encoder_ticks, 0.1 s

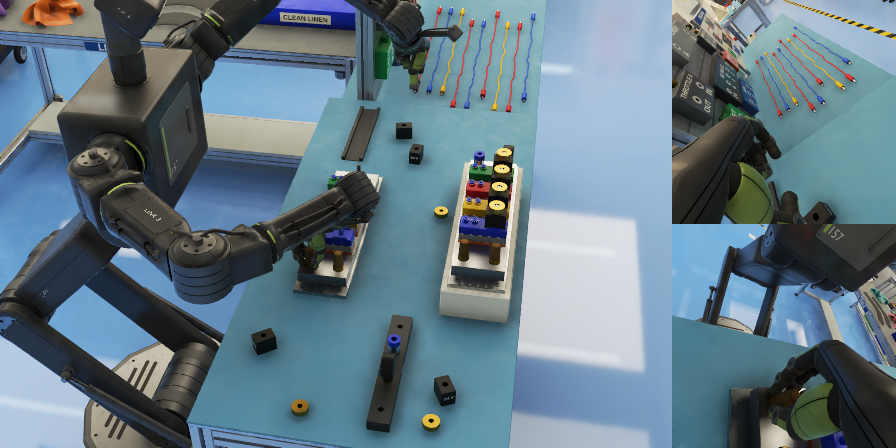R joints 93 42 -93 95 130 -92 -96, 381 -147 45, -1 3 -100, -86 50 2, 8, tips 15 36 124, 24 57 125, 5 60 125, -10 43 56, -22 42 51. L joints 130 42 -134 89 87 -98 123, 506 388 132, 0 3 -100, -3 -100 -3, 24, tips 17 -20 106, 16 -74 107, 7 -44 74, -10 -40 66, -21 -39 60. Torso joints 335. Base. Camera 722 -1368 1122, -18 77 -62, 98 21 -3
3103,2522,991,3130,3527,1001,950,8,15,36,124,24,57,125,5,60,125,-10,43,56,-22,42,51,3522,2526,528,3066,3032,929,3442,24,17,-20,106,16,-74,107,7,-44,74,-10,-40,66,-21,-39,60,335,0,0,2048

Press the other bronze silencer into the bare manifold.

3084,2517,979,3126,3513,1014,942,0,17,54,117,23,51,123,5,52,122,-11,43,56,-21,41,51,3522,2524,529,3062,3033,928,3439,24,17,-20,106,16,-74,107,7,-44,74,-10,-40,66,-21,-39,59,334,0,0,2048
